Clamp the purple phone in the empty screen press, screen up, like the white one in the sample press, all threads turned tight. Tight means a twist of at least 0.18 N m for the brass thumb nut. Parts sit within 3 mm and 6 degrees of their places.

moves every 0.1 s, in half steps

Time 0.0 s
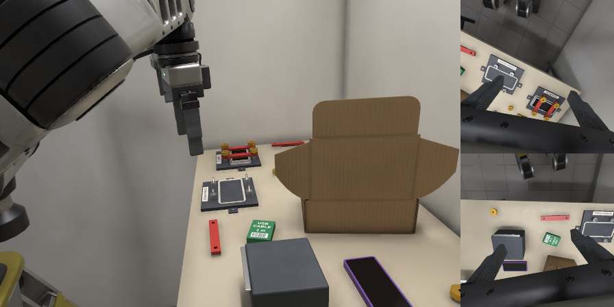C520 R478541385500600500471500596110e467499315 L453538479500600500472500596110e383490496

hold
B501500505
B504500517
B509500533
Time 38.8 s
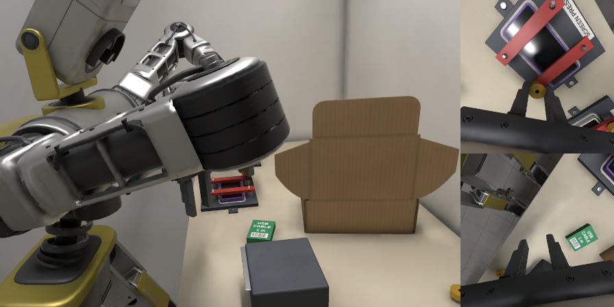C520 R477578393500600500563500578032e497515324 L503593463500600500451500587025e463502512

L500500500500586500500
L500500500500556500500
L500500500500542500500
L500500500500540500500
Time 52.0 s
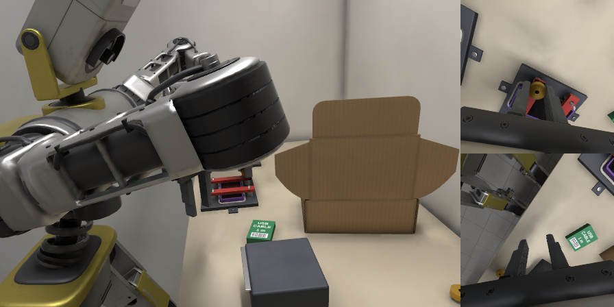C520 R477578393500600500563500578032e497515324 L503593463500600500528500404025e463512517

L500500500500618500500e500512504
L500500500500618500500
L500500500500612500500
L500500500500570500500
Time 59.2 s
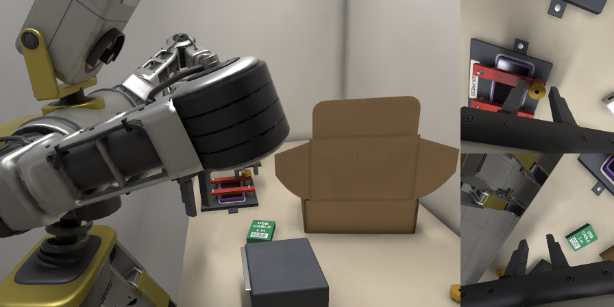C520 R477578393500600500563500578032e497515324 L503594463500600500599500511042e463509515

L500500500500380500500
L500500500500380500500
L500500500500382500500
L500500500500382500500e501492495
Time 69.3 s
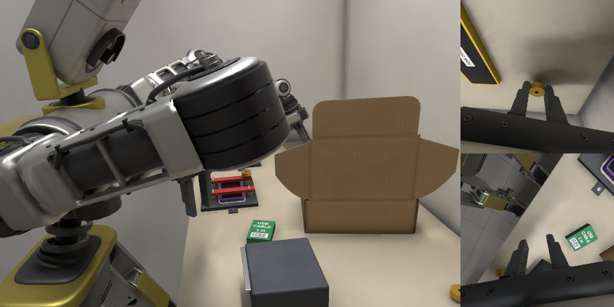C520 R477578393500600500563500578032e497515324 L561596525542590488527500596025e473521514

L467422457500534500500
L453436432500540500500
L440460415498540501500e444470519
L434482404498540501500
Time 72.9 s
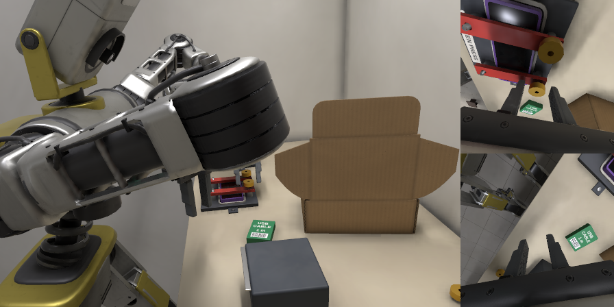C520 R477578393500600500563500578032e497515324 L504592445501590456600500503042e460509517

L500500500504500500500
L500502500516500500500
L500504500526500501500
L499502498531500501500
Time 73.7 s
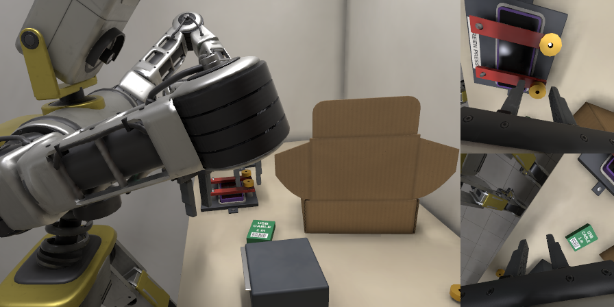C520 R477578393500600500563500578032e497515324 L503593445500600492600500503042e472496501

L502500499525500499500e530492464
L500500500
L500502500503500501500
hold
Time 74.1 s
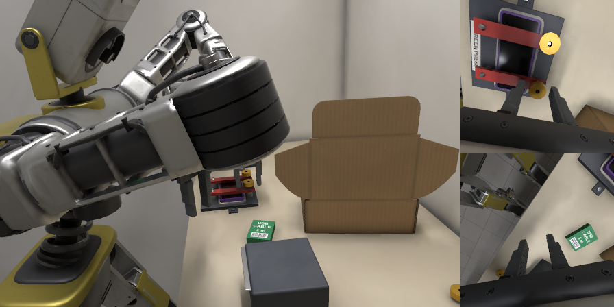C520 R477578393500600500563500578032e497515324 L504593445500600500600500503042e476495496

L500500500
L500500500500484500500e501510509
L500500500500442500500e502532527
L501500502500408500500e502540531
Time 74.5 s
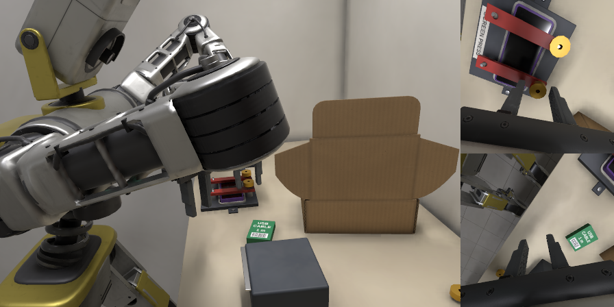C520 R477578393500600500563500578032e497515324 L504593445500600500595500531042e476498499

L501500502500396500500
L500500500500394500500e500498500
L499500498500392500500e501508506
L500500500500392500500
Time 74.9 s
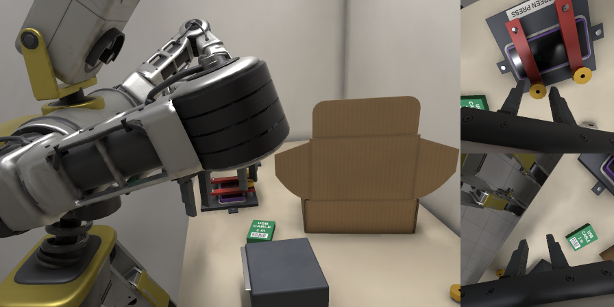C520 R477578393500600500563500578032e497515324 L504593445500600500543500590042e477501501

L501500502500394500500
L500500500500394500500e499502503
L499500498499394498500e500510507
L500500500499394498500
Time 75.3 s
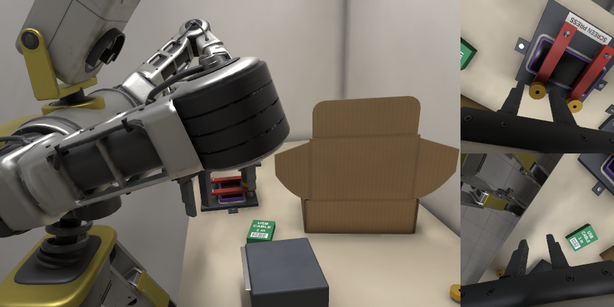C520 R477578393500600500563500578032e497515324 L504593445500600500466500594042e476501501

L500500500500394500500e501502502
L500500500500392500500e500506504
L501500502500392500500
L500500500500430500477
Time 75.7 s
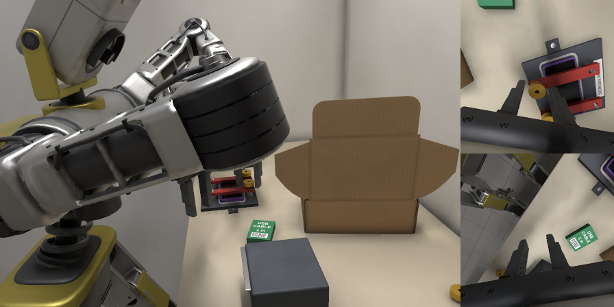C520 R477578393500600500563500578032e497515324 L504593445500600500413500549042e476500500

L499500498500516500500
L500500500500588500500
L500500500500616500500
L500500500500620500500e502524515
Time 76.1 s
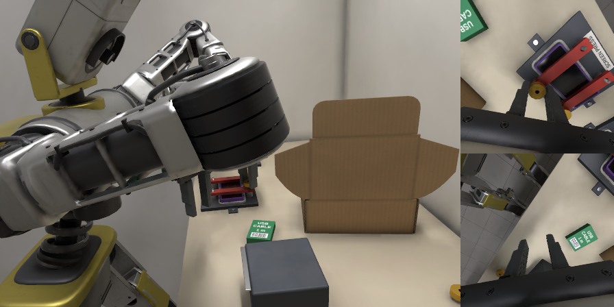C520 R477578393500600500563500578032e497515324 L504593445500600500451500587027e476502501

L500500500500620500500
L500500500500620500490
L500500500501620502500
L500500500501618502500e503518510
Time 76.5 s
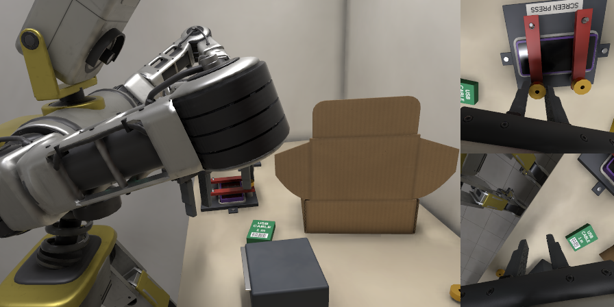C520 R477578393500600500563500578032e497515324 L504593445500600500528500596027e477505504

L500500500500618500500
L500500500500620500500
L500500500500620500500
L500500500500618500500e500514507
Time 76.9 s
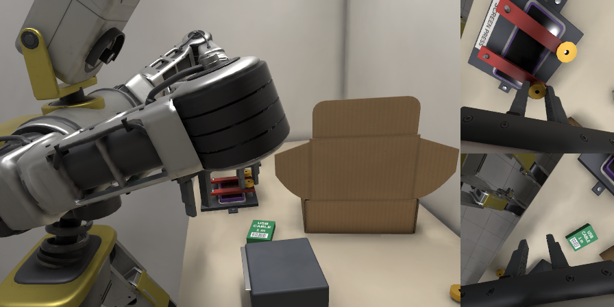C520 R477578393500600500563500578032e497515324 L504593445500600500596500528027e477508505

L499500498500620500500e500500500
L499500498500620500500
L499500498500620500500
L500500500500618500500
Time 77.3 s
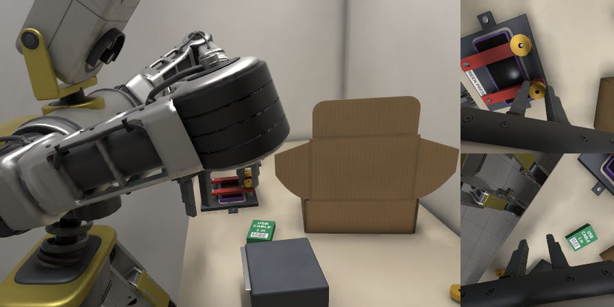C520 R477578393500600500563500578032e497515324 L504593445500600500581500442027e477509506

L499500498500618500500
L499500498500620500500e501492495
L499500498500620500500
L500500500500620500500
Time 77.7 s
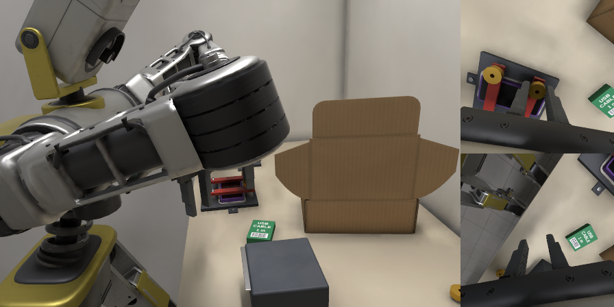C520 R477578393500600500563500578032e497515324 L504593445500600500506500400027e477508505

L500502500500620500500
L500502500500620500500
L500502500500618500500
L500502500500600500500e500512504
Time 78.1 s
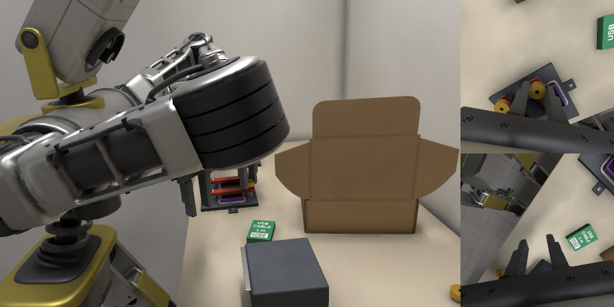C520 R477578393500600500563500578032e497515324 L504593445500600500433500425027e477510506

L500500500500556500500
hold
hold
L500500500500450500515e501476486
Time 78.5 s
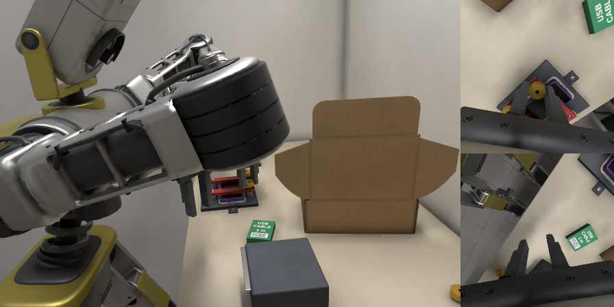C520 R477578393500600500563500578032e497515324 L504593445500600500420500440027e477511507

L500500500500400500500
L500500500500384500500
L500500500500384500500
L500500500500382500500
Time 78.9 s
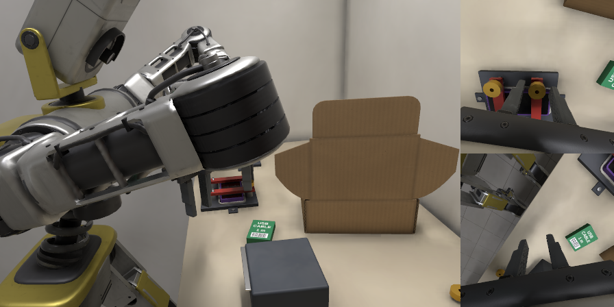C520 R477578393500600500563500578032e497515324 L504593445500600500494500400042e477506504

L500500500500388500500e501496497
L500500500500416500500
L500500500500444500500
L500500500500458500500
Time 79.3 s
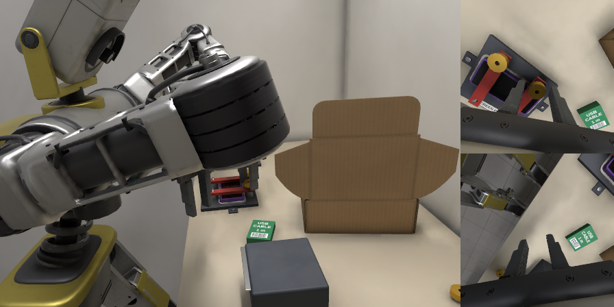C520 R477578393500600500563500578032e497515324 L504593445500600500549500413042e477504503

L500500500500462500500e500500500
L500500500500462500500
L500500500500462500500
L500500500500462500500
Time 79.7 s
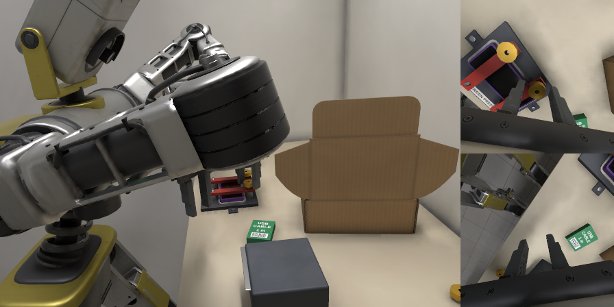C520 R477578393500600500563500578032e497515324 L504593445500600500572500431042e477504503

L500500500500460500500
L500500500500460500500
L500500500500462500500
L500500500500462500500
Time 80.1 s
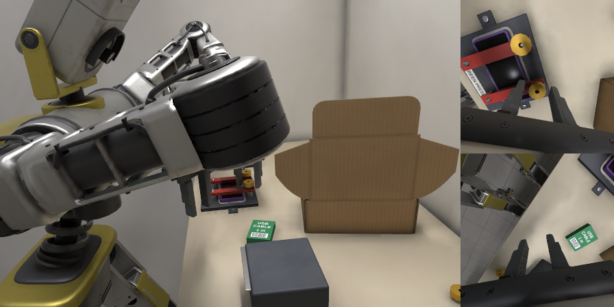C520 R477578393500600500563500578032e497515324 L504593445500600500590500455042e477502502

L500500500500462500500
L500500500500462500500
L500500500500514500500
hold
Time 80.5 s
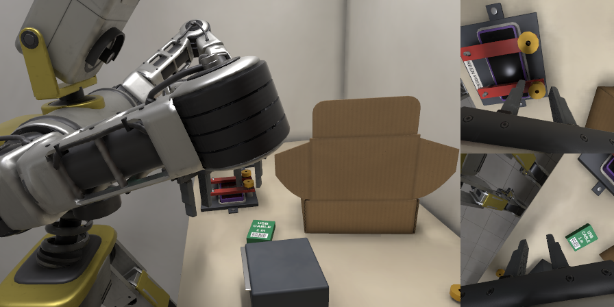C520 R477578393500600500563500578032e497515324 L504593445500600500594500465042e477501501

hold
hold
hold
L500500500500454500500
L500500500500410500500
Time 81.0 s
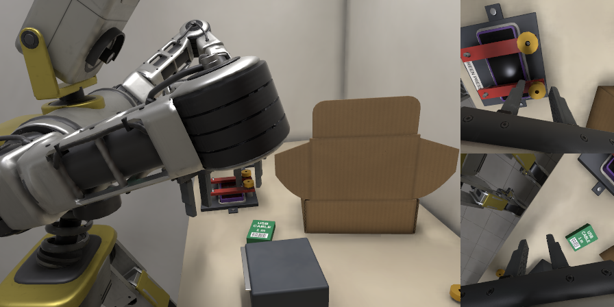C520 R477578393500600500563500578032e497515324 L504593445500600500596500473042e477501501

L499500498500396500500e501502502
L500500500498394501500
L500500500498392501500
L500500500500394500500e501500497
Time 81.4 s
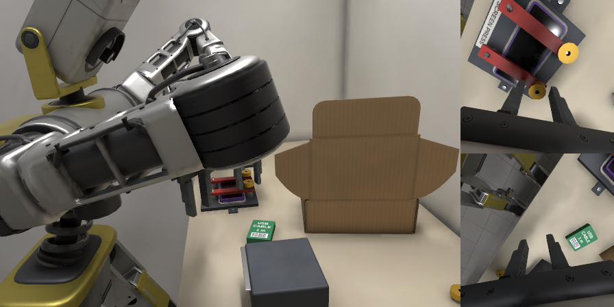C520 R477578393500600500563500578032e497515324 L504593445500600499587500550042e477500500

L500500500500394500500e501510506
L500500500500394500500
L500500500500394500500e500500500
L500500500500394500500e499508505
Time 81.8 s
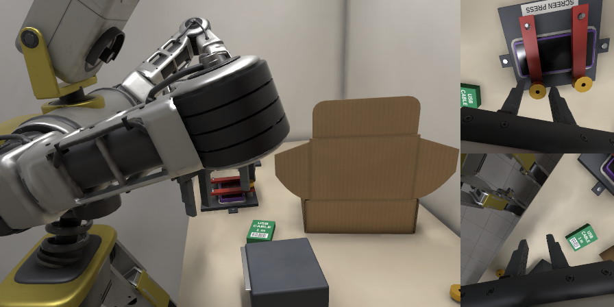C520 R477578393500600500563500578032e497515324 L504593445500600500534500594042e477500500

L500500500500392500500
L500500500500398500500e500490493
L500498500500424500500e499502503
L500500500498450501500e500514512
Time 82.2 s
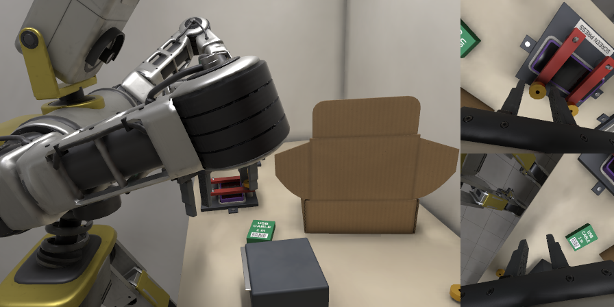C520 R477578393500600500563500578032e497515324 L503593445500600500455500590042e477500500

L500500500500462500500
L500500500500464500500
L500500500500466500500
L500500500500460500500
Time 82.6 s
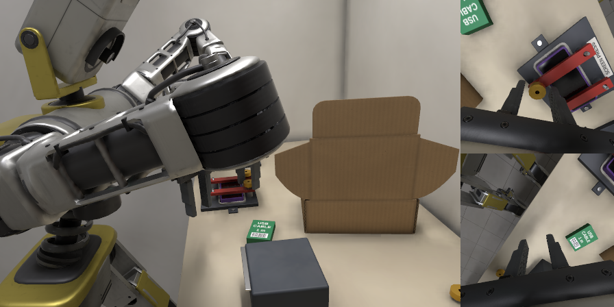C520 R477578393500600500563500578032e497515324 L504593445500600500432500574042e477500500

L500500500500436500500e500500500
L500500500500420500477e501514509
L500500500500458500500
L500500500500510500500
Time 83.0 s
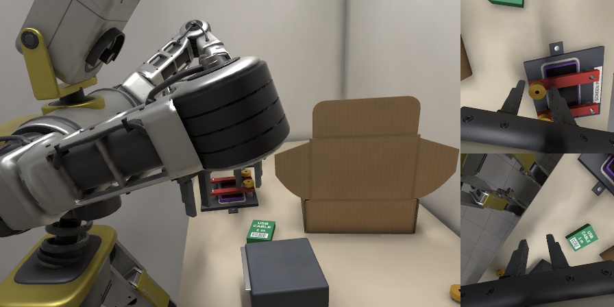C520 R477578393500600500563500578032e497515324 L504593445500600500408500539042e477502501

L500500500500534500500
L500500500500540500500
L500500500500540500500
L500500500500544500500
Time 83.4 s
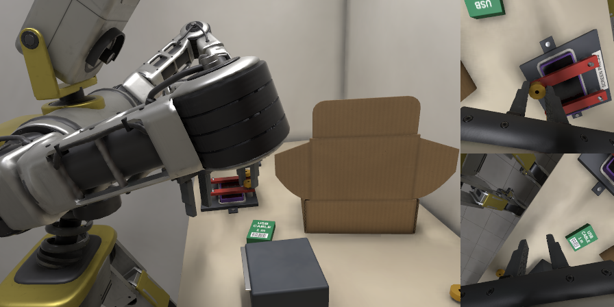C520 R477578393500600500563500578032e497515324 L504593445500600500420500560027e477503502

L500500500500572500500e502516511
L500500500500602500500
L500500500500616500490
L502500499500620500500
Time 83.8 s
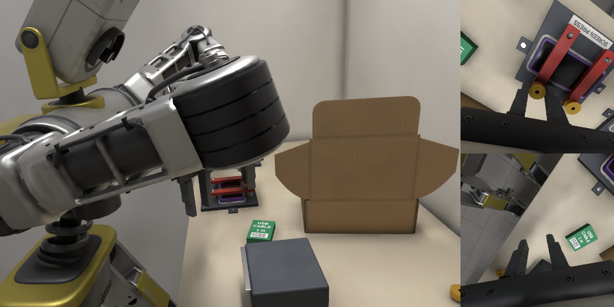C520 R477578393500600500563500578032e497515324 L503593445500600500469500595027e477505504

L502500499500620500500e501516509
L502502499500618500500
L502502499500620500500
L502502499500620500500
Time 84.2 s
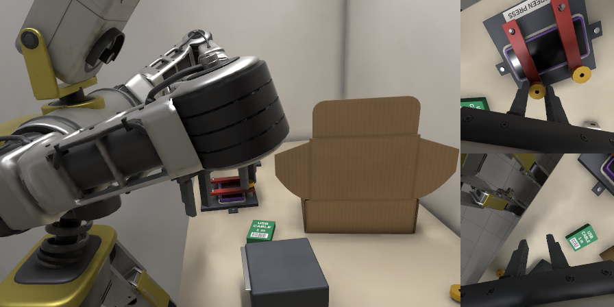C520 R477578393500600500563500578032e497515324 L504593445500600500564500576027e477508505

L501502497500620500500
L501502497500618500500e502496496
L501502497500618500500
L501502497500620500500
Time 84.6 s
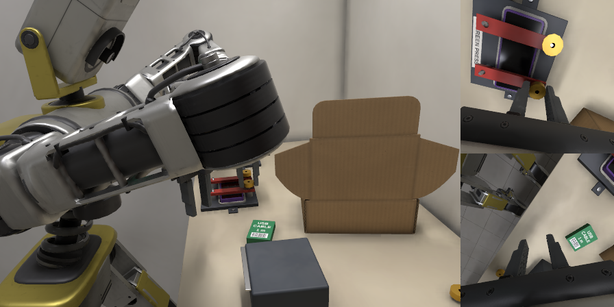C520 R477578393500600500563500578032e497515324 L504593445500600500600500498027e477508505

L499502498498620501500
L499502498498620501500e499496498
L499502498500620500500
L499502498500620500500
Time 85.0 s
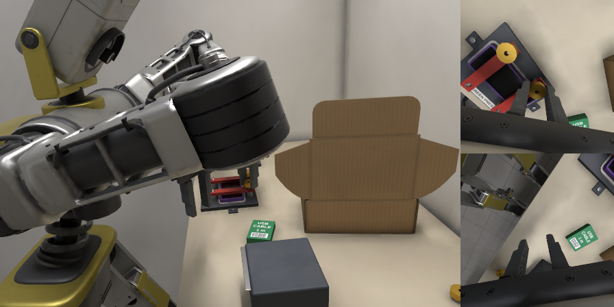C520 R477578393500600500563500578032e497515324 L504593445500600500560500420027e477508505

L499502498498618501500
L499502498500618500500e502500499
L499502498500620500500
L499502498500620500500
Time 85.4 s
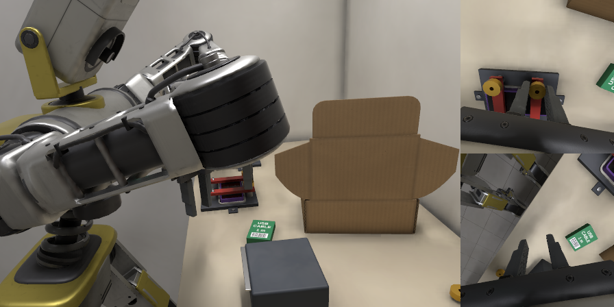C520 R477578393500600500563500578032e497515324 L504593445500600500486500401027e477509505

L499502498500620500500
L499502498500612500500
L500502500500570500500
hold
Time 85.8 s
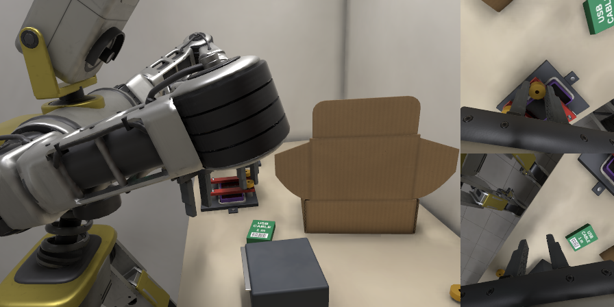C520 R477578393500600500563500578032e497515324 L504593445500600500416500446027e477510506

hold
hold
L500502500500450500515
L500502500500400500500
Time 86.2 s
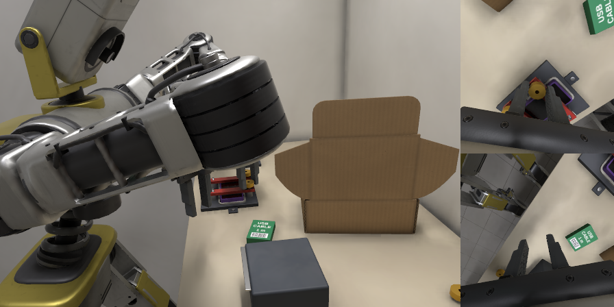C520 R477578393500600500563500578032e497515324 L504593445500600500424500436041e477509506

L500500500500382500500
L500498500500382500500
L500498500500382500500e500492496
L500500500500382500500
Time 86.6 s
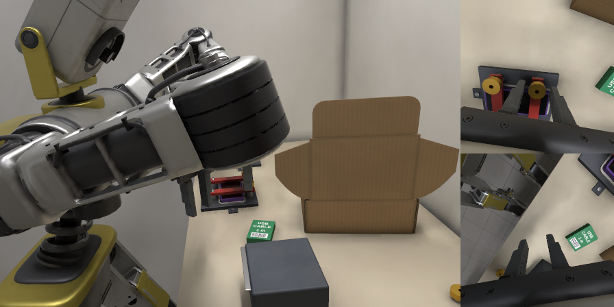C520 R477578393500600500563500578032e497515324 L504593445500600500502500400042e477507504

L500500500500382500500
L500500500500382500500
L500500500500382500500
L500500500500382500500
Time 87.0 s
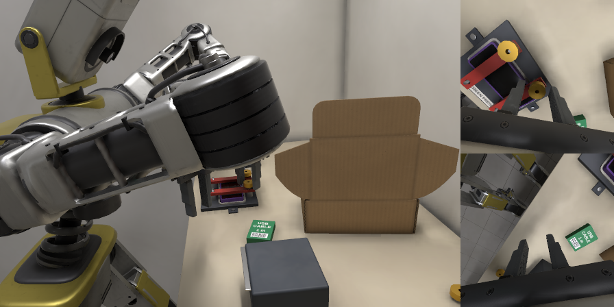C520 R477578393500600500563500578032e497515324 L504593445500600500579500439042e477503502

L500500500500382500500
L500500500500380500500e499488491
L500500500500380500500e499498498
L500500500500382500500e501506502
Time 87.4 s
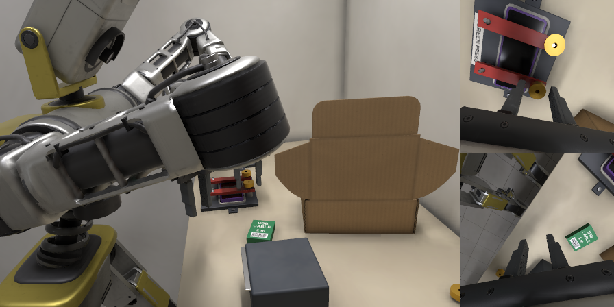C520 R477578393500600500563500578032e497515324 L504593445500600500597500523042e477501500

L500500500500382500500
L500500500498382501500e500500500
L500500500500382500500e500506504
L500500500500382500500
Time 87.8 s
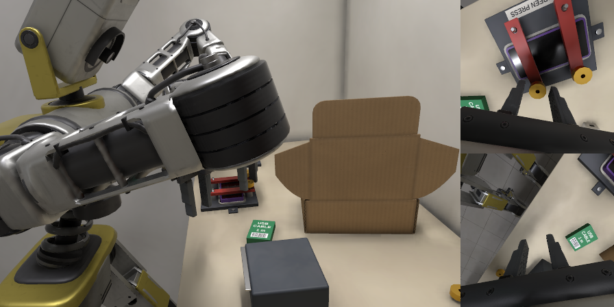C520 R477578393500600500563500578032e497515324 L504593445500600500543500590042e477501501

L500500500500382500500e500500500
L500500500500382500500e499504503
L500502500500382500500
L500500500500382500500e501502502
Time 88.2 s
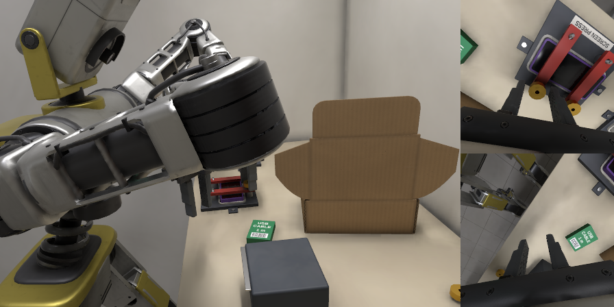C520 R477578393500600500563500578032e497515324 L504594445500600500457500590042e477500500

L500498500500380500500e500506504
L500500500500396500477
L500500500500482500500
L500500500500570500500
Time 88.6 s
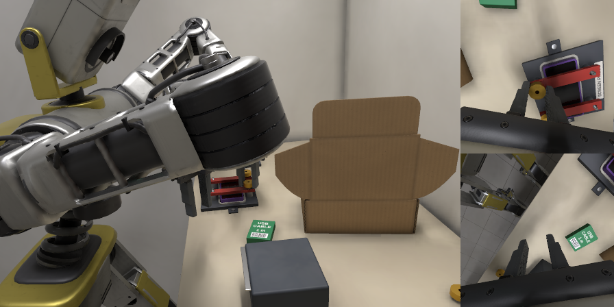C520 R477578393500600500563500578032e497515324 L504593445500600500414500552027e477500500

L500500500500612500500
L500500500500620500500e502522515
L500500500500620500500
L500500500498618501500
